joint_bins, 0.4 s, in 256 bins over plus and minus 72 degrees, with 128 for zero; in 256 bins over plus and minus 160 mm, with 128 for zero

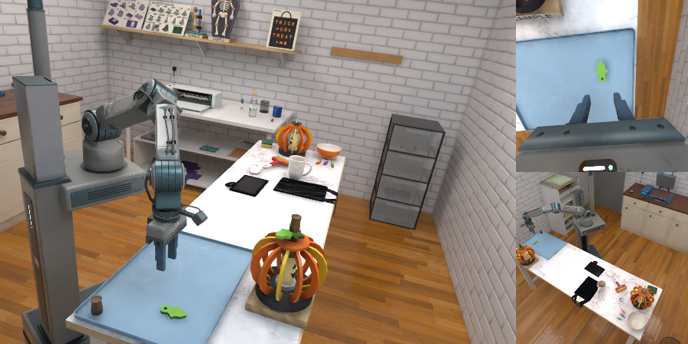R joints 84 60 -39 61 36 69 122, -78 -649 165, 0 -1 -100, -88 -47 0, 42. Torso joints 567. Base. Camera -506 -1310 738, 68 63 -38, 70 -70 11

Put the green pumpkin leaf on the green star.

130 140 133 129 132 115 125 98 128 128 128 128
